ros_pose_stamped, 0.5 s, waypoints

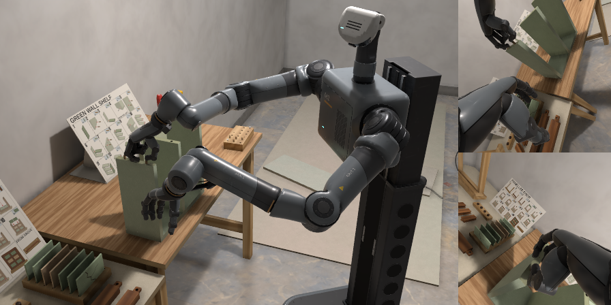R 718 -89 310, 2 0 -100, 94 -35 2, 3, tips 18 33 105, 25 63 109, 6 43 75, -13 40 66. L 688 146 239, 19 10 -98, -37 93 3, 70, tips 17 -3 124, 27 -90 125, 6 -90 125, -16 -90 121. Base. Camera 763 1305 1092, -20 -85 -48, -97 23 -1
right_pose: {position: {x: 0.7183, y: -0.0889, z: 0.3102}, orientation: {x: 0.821, y: 0.570, z: 0.009, w: 0.005}}
right_gripper: {position: 0.0035}
right_thumb: {thumb_x: 0.0177, thumb_y: 0.0331, thumb_z: 0.1046}
right_index: {index_x: 0.0254, index_y: 0.0626, index_z: 0.1085}
right_middle: {middle_x: 0.0056, middle_y: 0.0435, middle_z: 0.0745}
right_ring: {ring_x: -0.0131, ring_y: 0.0401, ring_z: 0.0665}
left_pose: {position: {x: 0.6884, y: 0.1464, z: 0.2387}, orientation: {x: -0.186, y: 0.977, z: 0.034, w: 0.102}}
left_gripper: {position: 0.0700}
left_thumb: {thumb_x: 0.0167, thumb_y: -0.0035, thumb_z: 0.1237}
left_index: {index_x: 0.0275, index_y: -0.0898, index_z: 0.1251}
left_middle: {middle_x: 0.0056, middle_y: -0.0902, middle_z: 0.1249}
left_ring: {ring_x: -0.0165, ring_y: -0.0901, ring_z: 0.1209}
base: {forward: 0.0000, left: 0.0000, turn_left: 0.000}

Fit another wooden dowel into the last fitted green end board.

right_pose: {position: {x: 0.7196, y: -0.0982, z: 0.3224}, orientation: {x: 0.822, y: 0.569, z: 0.000, w: 0.003}}
right_gripper: {position: 0.0138}
right_thumb: {thumb_x: 0.0187, thumb_y: 0.0220, thumb_z: 0.1139}
right_index: {index_x: 0.0256, index_y: 0.0618, index_z: 0.1085}
right_middle: {middle_x: 0.0056, middle_y: 0.0436, middle_z: 0.0740}
right_ring: {ring_x: -0.0132, ring_y: 0.0401, ring_z: 0.0666}
left_pose: {position: {x: 0.6938, y: 0.1467, z: 0.2344}, orientation: {x: -0.186, y: 0.977, z: 0.035, w: 0.099}}
left_gripper: {position: 0.0699}
left_thumb: {thumb_x: 0.0174, thumb_y: -0.0032, thumb_z: 0.1238}
left_index: {index_x: 0.0277, index_y: -0.0896, index_z: 0.1251}
left_middle: {middle_x: 0.0056, middle_y: -0.0909, middle_z: 0.1249}
left_ring: {ring_x: -0.0167, ring_y: -0.0899, ring_z: 0.1207}
base: {forward: -0.0001, left: 0.0000, turn_left: 0.000}
